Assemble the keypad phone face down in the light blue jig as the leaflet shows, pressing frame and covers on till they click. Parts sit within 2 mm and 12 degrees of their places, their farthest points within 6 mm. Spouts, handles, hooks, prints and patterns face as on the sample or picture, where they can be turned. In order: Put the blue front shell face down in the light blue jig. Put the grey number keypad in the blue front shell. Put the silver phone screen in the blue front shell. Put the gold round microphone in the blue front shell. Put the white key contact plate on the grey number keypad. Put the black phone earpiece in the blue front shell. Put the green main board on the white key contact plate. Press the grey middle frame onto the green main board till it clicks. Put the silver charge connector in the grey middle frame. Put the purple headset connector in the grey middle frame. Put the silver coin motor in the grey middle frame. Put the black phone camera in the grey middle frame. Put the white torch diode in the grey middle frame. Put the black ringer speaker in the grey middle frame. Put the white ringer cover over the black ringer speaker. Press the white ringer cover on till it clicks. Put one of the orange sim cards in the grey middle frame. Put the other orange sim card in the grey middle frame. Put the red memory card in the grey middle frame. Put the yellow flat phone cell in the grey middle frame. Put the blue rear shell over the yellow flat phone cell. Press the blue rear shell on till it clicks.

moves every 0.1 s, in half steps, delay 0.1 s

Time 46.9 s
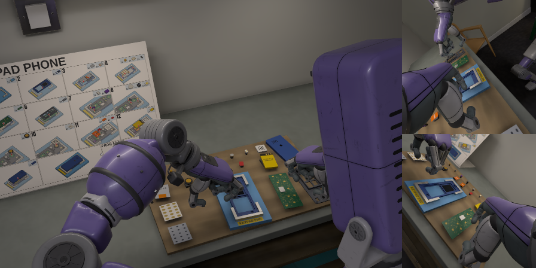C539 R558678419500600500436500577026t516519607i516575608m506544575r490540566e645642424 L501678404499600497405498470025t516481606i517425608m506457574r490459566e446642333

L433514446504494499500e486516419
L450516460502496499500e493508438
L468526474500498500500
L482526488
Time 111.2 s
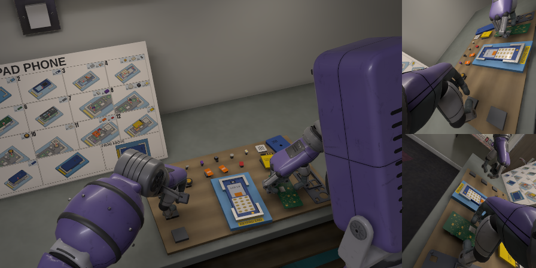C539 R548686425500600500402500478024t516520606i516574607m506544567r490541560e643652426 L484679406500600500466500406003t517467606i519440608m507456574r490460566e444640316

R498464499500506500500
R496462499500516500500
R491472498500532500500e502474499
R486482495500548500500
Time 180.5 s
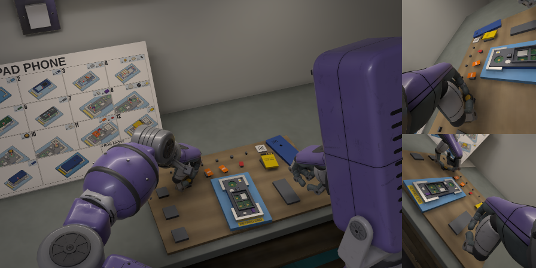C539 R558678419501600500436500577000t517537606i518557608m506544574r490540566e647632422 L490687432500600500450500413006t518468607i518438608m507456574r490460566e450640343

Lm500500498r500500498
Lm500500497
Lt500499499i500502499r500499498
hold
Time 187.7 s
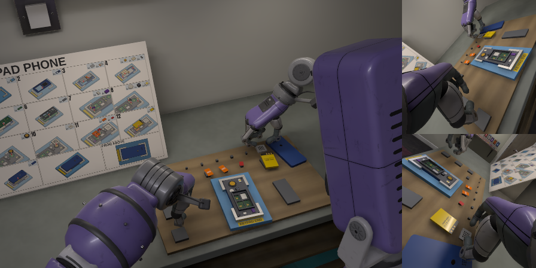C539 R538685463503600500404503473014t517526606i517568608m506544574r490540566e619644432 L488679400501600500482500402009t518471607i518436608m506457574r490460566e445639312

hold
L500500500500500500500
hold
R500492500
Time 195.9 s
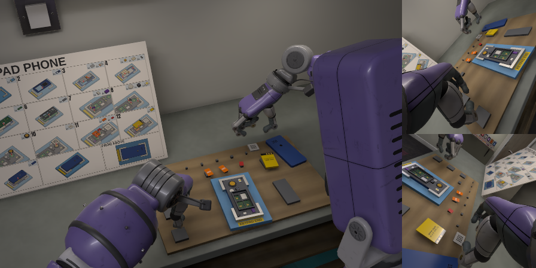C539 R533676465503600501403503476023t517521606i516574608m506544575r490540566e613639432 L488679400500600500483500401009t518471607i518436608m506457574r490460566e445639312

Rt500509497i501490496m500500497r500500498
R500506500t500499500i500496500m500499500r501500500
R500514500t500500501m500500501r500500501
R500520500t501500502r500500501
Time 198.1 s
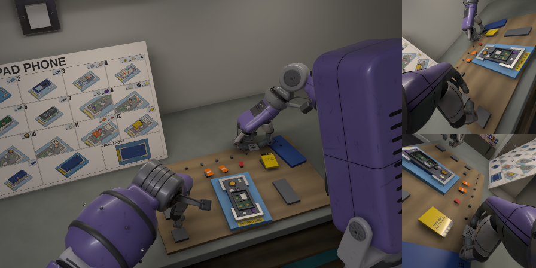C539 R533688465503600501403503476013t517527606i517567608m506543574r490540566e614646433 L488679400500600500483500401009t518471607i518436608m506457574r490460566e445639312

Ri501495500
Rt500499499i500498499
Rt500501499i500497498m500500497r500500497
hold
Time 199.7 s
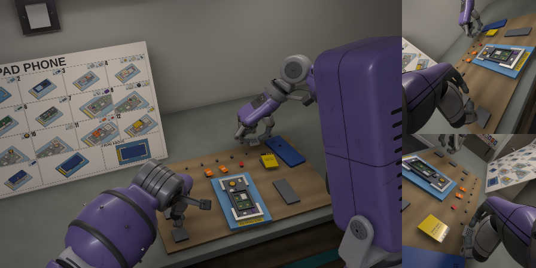C539 R532680462503600501403503476010t517528607i517564608m506543568r490541561e614642432 L488679400500600500483500401009t518471607i518436608m506457574r490460566e445639312

R476480444500498500500
R467490424
R461496413e503484497
R460500407
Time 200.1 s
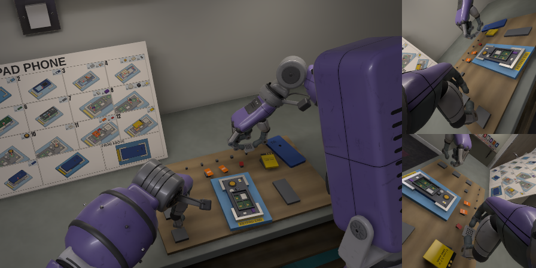C539 R524678446504600501403504475010t517528607i517564608m506543568r490541561e615639432 L488678400500600500483500401009t518471607i518436608m506457574r490460566e445638312

R460500409
R466506420
R471508433500498500500
R481514453
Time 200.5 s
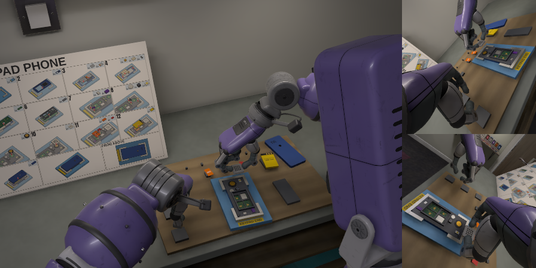C539 R518679431504600501403504475010t517528607i517564608m506543568r490541561e612637432 L488679400500600500483500401009t518471607i518436608m506457574r490460566e445638312

R488518472
R495516489498500501500
R499512496
hold
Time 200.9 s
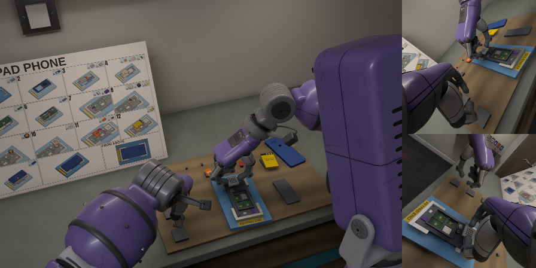C539 R516682427504600501403504474010t517528607i517564608m506543568r490541561e611638432 L488679400500600500483500401009t518471607i518436608m506457574r490460566e445638312

R501502502
hold
hold
R499500502489502497500e496502501
R499502504478502494500
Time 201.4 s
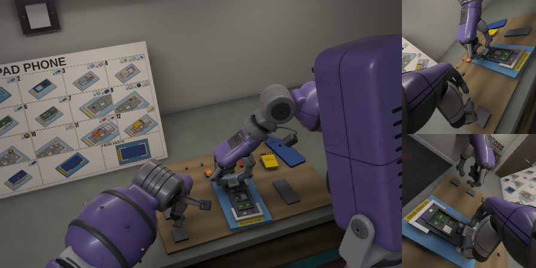C539 R517682427504600500403504474010t517528607i517564608m506543568r490541561e610639432 L488679400500600500483500401009t518471607i518436608m506457574r490460566e445639312

R499504502482502497500
R498502501
R502502499500500500500
hold
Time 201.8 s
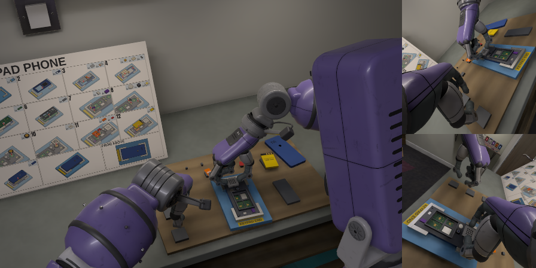C539 R516683427506599490403503475010t517528607i517564608m506543568r490541561e609641432 L488678400500600500483500401009t518471607i518436608m506457574r490460566e445639312

hold
hold
R500502500
R500504500
hold
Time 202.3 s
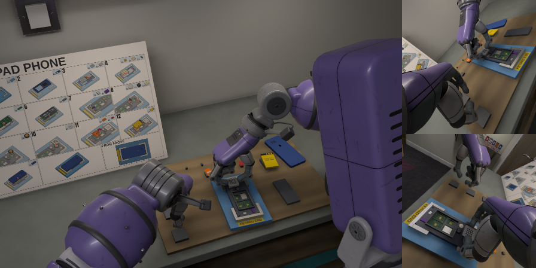C539 R517683427506599490403503475010t517528607i517564608m506543568r490541561e609641432 L488679400500600500483500401009t518471607i518436608m506457574r490460566e445639312

hold
Rt500502499i501497499r500500499
Rt500501500i500499500r500500499
Rt500499500i500501500r500500501
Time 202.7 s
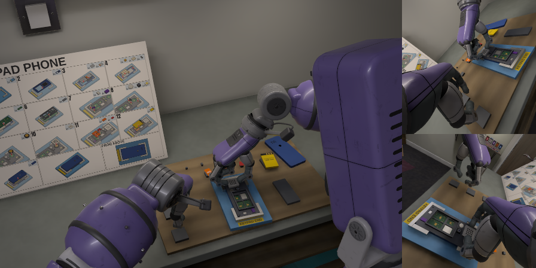C539 R517683427506599490403503475010t517528607i518564608m506543568r490541560e609641432 L488679400500600500483500401009t518471607i518436608m506457574r490460566e445639312

Rt500498500i500502500r500500501
Rt500498500
Rt500499500i500502500m500500501
Rm500500503r500499503
Rm500500505r500499504
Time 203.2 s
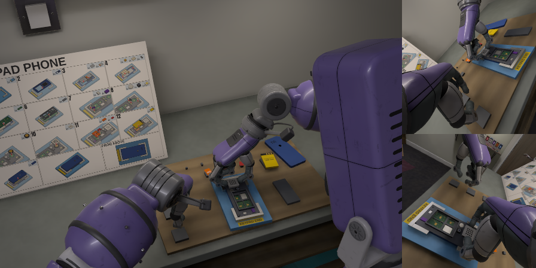C539 R517683427506599490403503475013t517526607i518567608m506543569r490541561e609641432 L488679400500600500483500401009t518471607i518436608m506457574r490460566e445639312

hold
Rm500500503r500500502
Rm500500502
R500498500r500500501
R500490500
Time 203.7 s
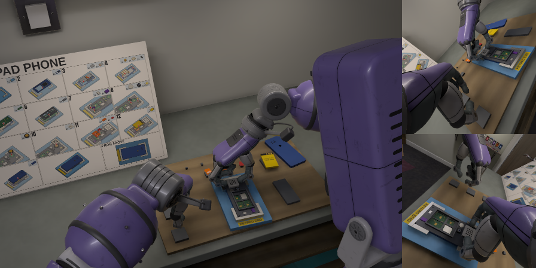C539 R517683427506599490403503475013t517526607i518567608m506543574r490540565e609641432 L488679400500600500483500401009t518471607i518436608m506457574r490460566e445639312

R500480500
R500472500505500503500
R500470500512500507500e512476497
R500470500515500508500
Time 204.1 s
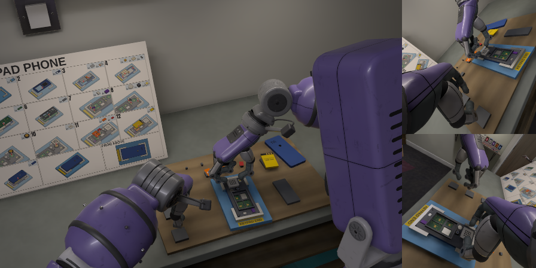C539 R516678428504600494403502475013t517526607i518567608m506543574r490540566e610638432 L488679400500600500483500401009t518471607i518436608m506457574r490460566e445639312

R502474499512500507500
R502484501507500504500
hold
hold
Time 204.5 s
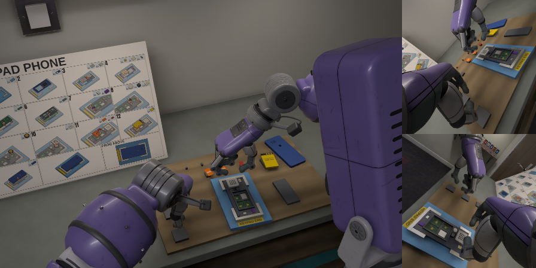C539 R517674428500600500403500475013t517526607i518567608m506543574r490540566e612635432 L488679400500600500483500401009t518471607i518436608m506457574r490460566e445639312

hold
Rt504502501i499503502m500500501
Rt525515502i499517509m499499515r500499507
Rt543533495i501551505m497528545r498508533
Rt544550481i504562494m497581545r495549553
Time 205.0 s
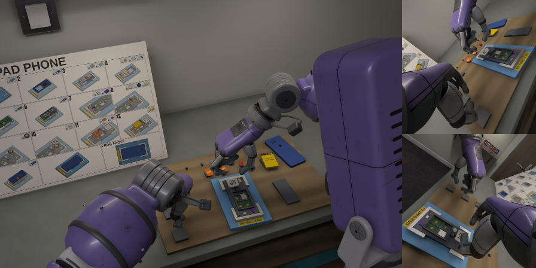C539 R517675428500600500403500475012t541539610i516587618m505544594r490539576e612635431 L488679400500600500483500401009t518471607i518436608m506457574r490460566e445639312

Rt523557469i507550485m499602515r492593533
Rt497550468i508525486m501579487r493592501
Rt490529479i506509492r498556481
Rt494510492i502500501m500507494
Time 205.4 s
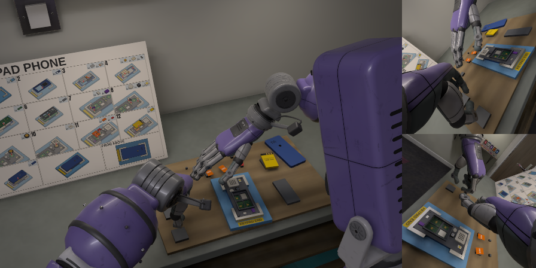C539 R517675428500600500403500475025t561602573i525638602m504647608r482638604e612635431 L488679400500600500483500401009t518471607i518436608m506457574r490460566e445639312

Rt498492507i495478517m499480511r501495503
Rt494478514i491445527m499433515r502455518
Rt482465514i492422520m501404483r506413499
Rt470457504i498432506m503422458r507414461
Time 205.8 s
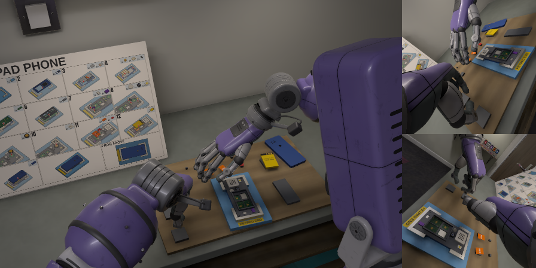C539 R517675428501600500403500475000t549577588i516574629m505562612r487571615e612635431 L488679400500600500483500401009t518471607i518436608m506457574r490460566e445639312

Rt469464496i501460497m502463456r505447451
Rt478476493r502485467
Rt489490497i500496499m500498493
Rt494497496m500499495r500500494
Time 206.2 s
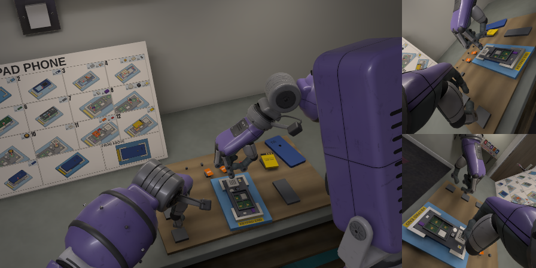C539 R517675428500600500403500475000t523546583i517550625m506544578r490539571e612635432 L488679400500600500483500401009t518471607i518436608m506457574r490460566e445639312

R500504500t498498498
R498512501r500501496
R500518500t499499498
R500516500
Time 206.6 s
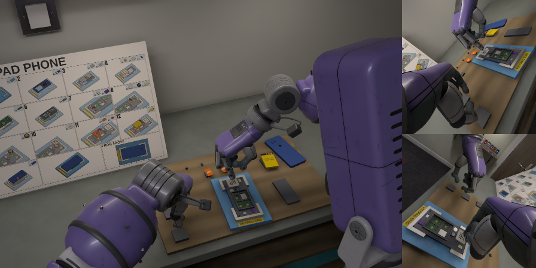C539 R517677428501600500403501475000t521544581i517548625m506543574r490540566e612636432 L488679400500600500483500401009t518471607i518436608m506457574r490460566e445639312

R500514500t500500499
R500514500
R500516500
R500518500500500500500
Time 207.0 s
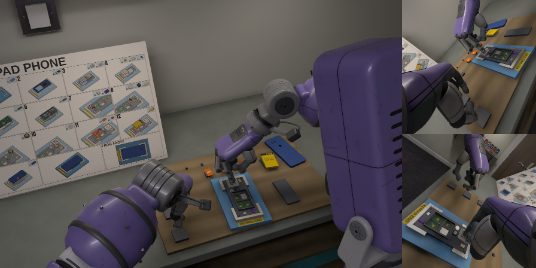C539 R516678428500600500403500475000t521544580i518547624m506543574r490541566e612638432 L488679400500600500483500401009t518471607i518436608m506457574r490460566e445639312

R502524501
R504530501i499503501
R504534501
R505536503i499505502
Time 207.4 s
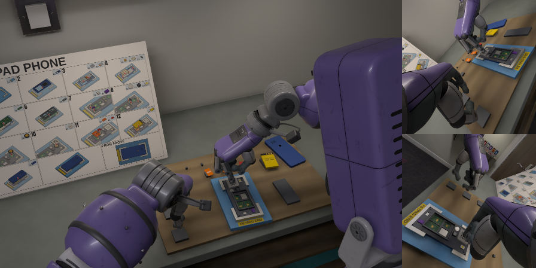C539 R516679428498600500403498476000t521544580i518544623m506543574r490541566e613638432 L488678400500600500483500401009t518471607i518436608m506457574r490460566e445639312

R507538502i499506502
hold
R507532502
R507520502e500500500
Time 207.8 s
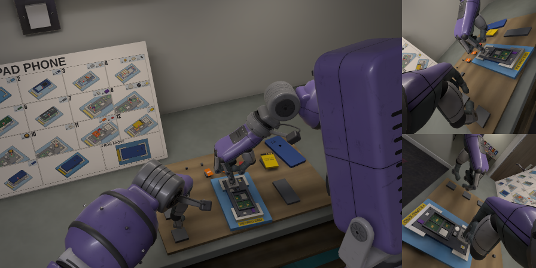C539 R516679428498600500403498476000t521544580i518545623m506543574r490541566e613639432 L488679400500600500483500401009t518471607i518436608m506457574r490460566e445639312

R505512503i499506502e502496499
R504502501i499507502e502496499
R502494501i499507502e498490499
R501484502i499506502
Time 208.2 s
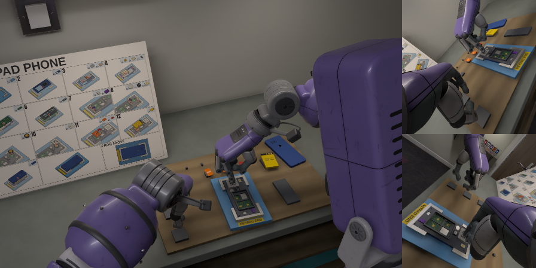C539 R517678428500600500403500475000t521544580i517549625m506543574r490541566e613637432 L488679400500600500483500401009t518471607i518436608m506457574r490460566e445639312

R500474500i499502501
R500470500i500498500
R500474500
hold
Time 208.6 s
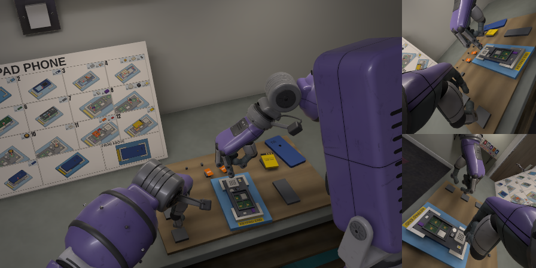C539 R517673428500600500403500475000t521544580i517549625m506543574r490541566e612634431 L488679400500600500483500401009t518471607i518436608m506457574r490460566e445639312

Ri500499500
Ri500499500
hold
Rt500500502i500503501
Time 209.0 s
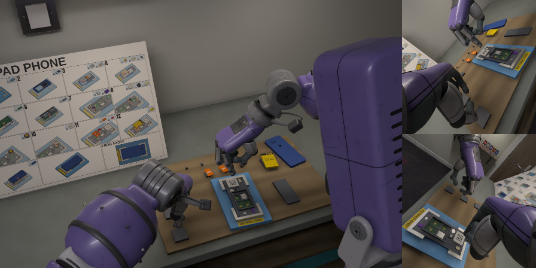C539 R517673428500600500403500475000t521544580i517548624m506543574r490541566e612634431 L488679400500600500483500401009t518471607i518436608m506457574r490460566e445639312

Rt499498518i498517504
Rt496481538i497538503
Rt495458541i498549499
Rt496448525i500542496
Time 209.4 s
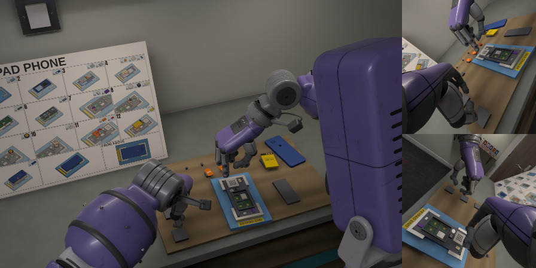C539 R517673428500600500403500475032t517518623i515588628m506543574r490541566e612634431 L488679400500600500483500401009t518471607i518436608m506457574r490460566e445639312

Rt498462507
Rt499481498
Rt499493498i500503499
hold
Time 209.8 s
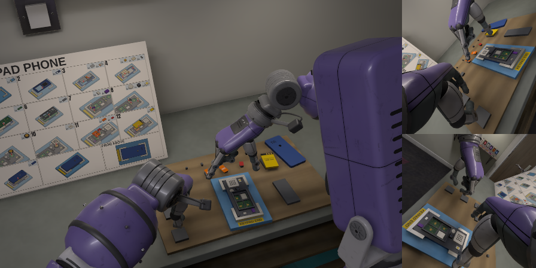C539 R517673428500600500403500475069t515490624i515605624m506543574r490541566e612634431 L488679400500600500483500401009t518471607i518436608m506457574r490460566e445639312

hold
hold
hold
R511500501500504500500t500508501i500497501 L503500510501506504500t499502500i499497500
R525502501500510500500t500514502i500492502 L508498521502514508500
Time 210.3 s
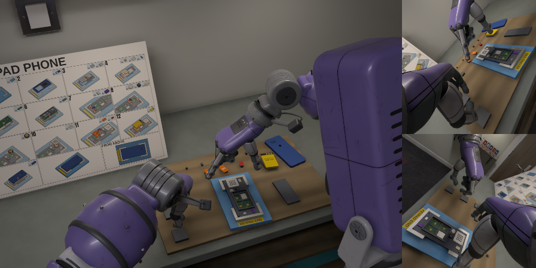C539 R517673428500600500403500476069t515490623i515605624m506543574r490541566e613634431 L488679401499600501482500402009t518471607i518435608m506457574r490460566e445639313

R549504505500520500500t500515500i500487502 L518496543504526515500t500502500
R573506509500530500500t500512494i500486497 L525496561509540525500
R596506511500538500500t500511488i500489494e604490478 L531498581514552529500
R611508511500544500500t501511484i500490488e617490466 L535500590519560532500
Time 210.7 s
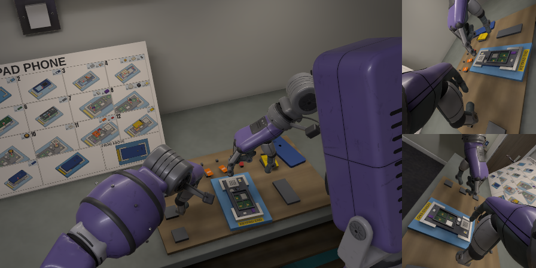C539 R532674430500600500400500497042t515508619i515588623m506543574r490541566e629633429 L492678413485598509455501411013t517473607i517433608m506457574r490460566e446636326

R619508511500548500500t501509487i501489485 L537502596524564533500
R621508510500548500500i501491489 L534506594527562530500e518502572
R617510511499546498500t500503497i500497494 L529510583529554523500e517508555
R615512512499546498500t500502499i499502500 L524516570526548518500
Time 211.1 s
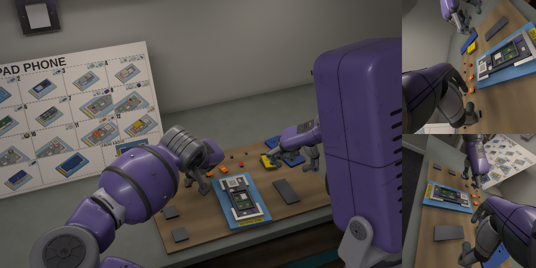C539 R557676432499600501405499531027t516517606i516576608m506543574r490541566e655635417 L499679434474590536421501439013t517473607i517433608m506457574r490460566e450636342

R604512509499542498500t500501500i500499499 L513522548520534511500
R588512509499536498500 L508526529512520507500
R557508505499524498500 L501522512507508502500
R534506503499514498500 L501518504
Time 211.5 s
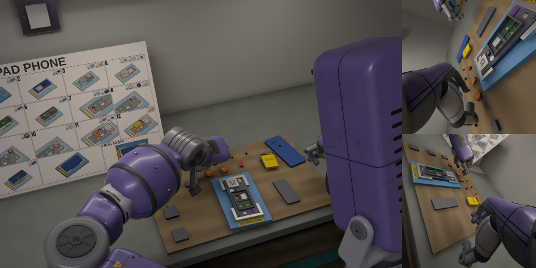C539 R577678433500600500417500556026t516518606i516576607m506543574r490541566e669641405 L501684442476584549411502454013t517473607i517433608m506457574r490460566e451640347

R515504502
R504502501
R500500500500500500500 L499500498
hold
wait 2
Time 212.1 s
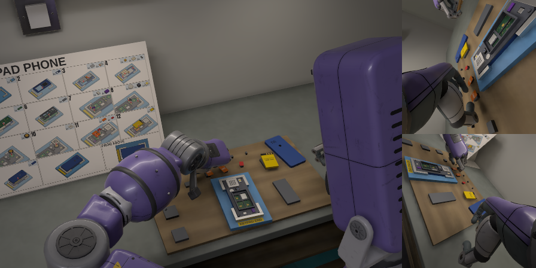C539 R578678434500600500418500557026t516518606i516576607m506543574r490541566e671641404 L501684442476584549411502454013t517473607i517433608m506457574r490460566e451641346

L498504501
L498506501
L500508500
L500508500
L500506500
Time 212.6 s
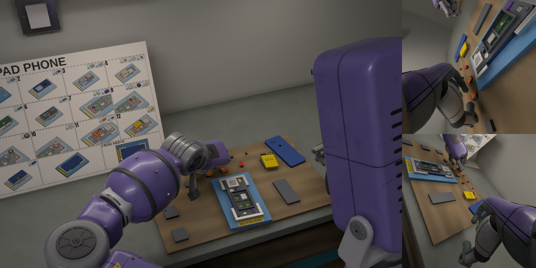C539 R578678434500600500418500557026t516518606i516576607m506543574r490541566e671641404 L501686442476584549411502454013t517473607i517433608m506457574r490460566e451642346

L500504500
hold
hold
Lt500497500i500503500
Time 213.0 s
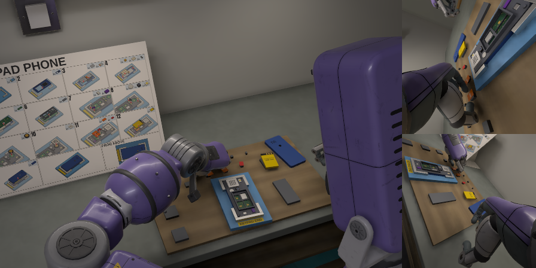C539 R578678434500600500418500557026t516518606i516576607m506543574r490541566e671641404 L501686442476584549411502454012t517472607i517433608m506457574r490460566e451642346

Lt500495500i501505500
Li501505500
Li501505500
Li500505500
Lt500499500i500505500
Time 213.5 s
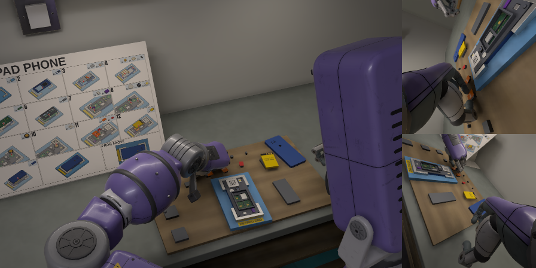C539 R578678434500600500418500557026t516518606i516576607m506543574r490541566e671641404 L501686442476584549411502454005t517468607i518439608m506457574r490460566e451642346

Lt500498500
Lt500497500
Lt500496500
Lt500500499i500503499m500500499
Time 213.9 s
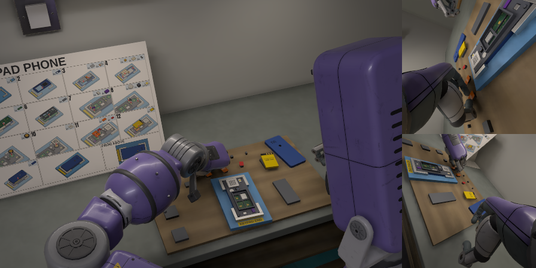C539 R578678434500600500418500557026t516518606i516576607m506543574r490541566e671641404 L501686442476584549411502454002t517466607i518442609m506457574r490460566e451642346

Lt501499498i501504498m500500497r500500498
Li501505498r500500497
Lt501497498m500500497
Lt500497499m500500497r500500497
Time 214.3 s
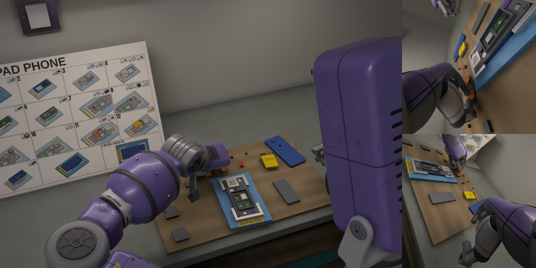C539 R578678434500600500418500557026t516518606i516576607m506543574r490541566e671641404 L501686442476584549411502454002t518467607i519443608m506457572r490460564e451642346

Lm500500497r500499498
Lr500499498
L500500500
L500498500
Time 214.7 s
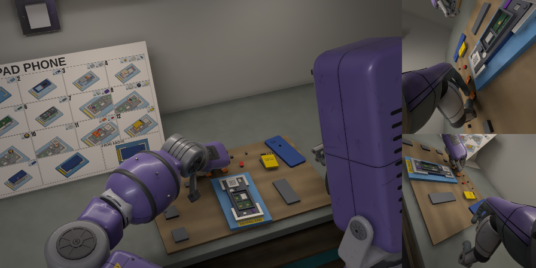C539 R578678434500600500418500557026t516518606i516576607m506543574r490541566e671641404 L501686442476584549411502454002t518467607i518443609m506457568r490459561e451642346

L500496500
L500494500
L500490500
L500490500
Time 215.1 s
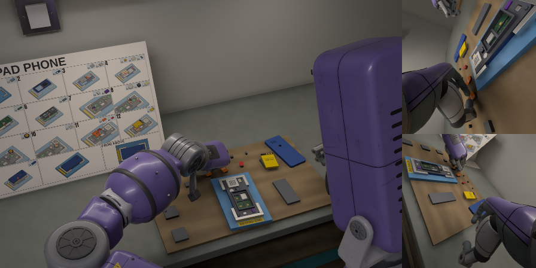C539 R578678434500600500418500557026t516518606i516576607m506543574r490541566e671641404 L501685442476584549411502454002t518467607i519443609m506457568r490459561e451641346

L498494501
hold
L500500500
hold
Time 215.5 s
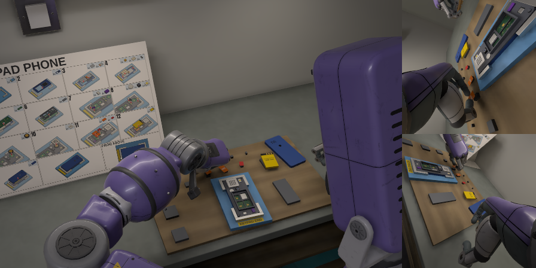C539 R578678434500600500418500557026t516518606i516576607m506543574r490541566e671641404 L501684442476584549411502454002t518467607i519443609m506457568r490459561e451641346

L500498500
L500490500
L500480500
L503476497500494500500
L507478494500484500500e505474503
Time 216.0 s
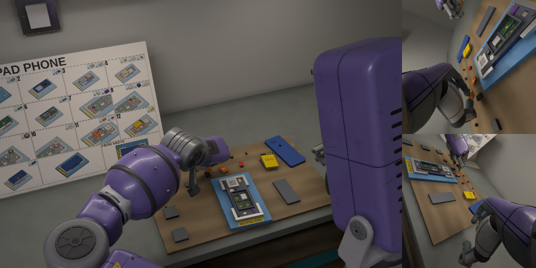C539 R578678434500600500418500557026t516518606i516576607m506543574r490541566e671641404 L501680441475584548413502451002t518467607i519443609m506457568r490459561e451640346

L511482489498468501500e508470506
L514488482498452501500
L521494478500436500500
L522498475500426500500
